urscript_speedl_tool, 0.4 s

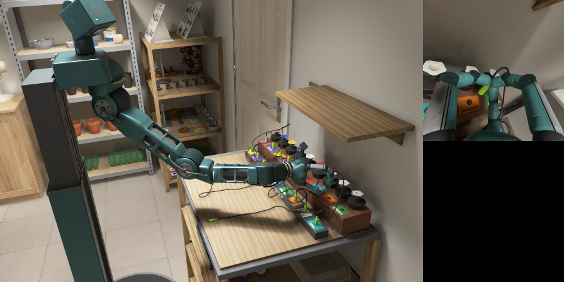R 384 636 1000, 96 15 -24, -23 -5 -97, 2, tips 0 -14 137, 3 2 137, -9 5 135. Base. Camera 808, -2 43 90, 100 5 0

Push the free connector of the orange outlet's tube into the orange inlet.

speedl(in_tool([0.003, -0.001, 0.002, 0.00, 0.00, 0.00]), a=5)
rq_move(255)
set_thumb([0.000, 0.000, 0.000])
set_index([0.000, 0.000, 0.000])
set_middle([0.000, 0.000, 0.000])
set_base([0.000, 0.000, 0.000])
